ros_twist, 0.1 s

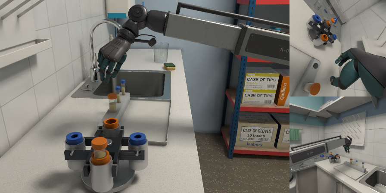R 830 -15 211, 33 -14 -93, 42 91 1, 43, tips 15 19 122, 24 77 123, 6 77 123, -8 32 78, -18 32 70. Base. Camera 691 819 465, 2 -93 -37, -100 -2 0

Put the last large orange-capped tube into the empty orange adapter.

twist: {linear: {x: 0.009, y: -0.154, z: -0.142}, angular: {x: -0.07, y: 0.00, z: -0.19}}
gripper: {position: 0.043}
thumb: {thumb_x: 0.000, thumb_y: 0.000, thumb_z: 0.000}
index: {index_x: 0.000, index_y: 0.000, index_z: 0.000}
middle: {middle_x: 0.000, middle_y: 0.000, middle_z: 0.000}
ring: {ring_x: 0.000, ring_y: 0.000, ring_z: 0.000}
little: {little_x: 0.000, little_y: 0.000, little_z: 0.000}
cmd_vel: {linear: {x: 0.000, y: 0.000}, angular: {z: 0.00}}
